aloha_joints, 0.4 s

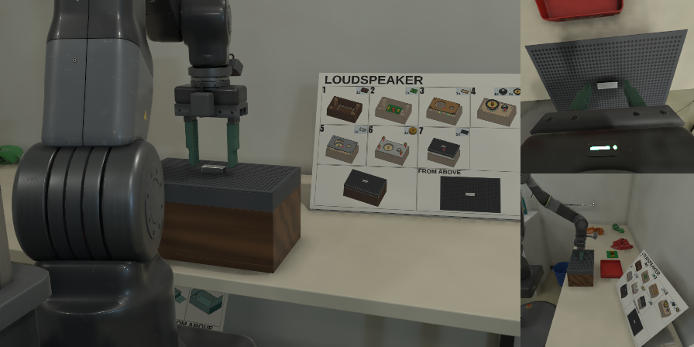R joints -17 25 99 0 56 17, 469 55 156, -1 0 -100, 0 -100 0, 59. Torso joints 411. Base. Camera -392 -328 381, 91 32 -26, 32 -95 -1
[-0.291, 0.438, 1.724, 0.001, 0.984, 0.293, 0.54, 0.411, 0.000, 0.000, 0.000]

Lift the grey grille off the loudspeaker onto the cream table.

[-0.293, 0.457, 1.737, 0.001, 0.951, 0.294, 0.54, 0.411, 0.000, 0.000, 0.000]
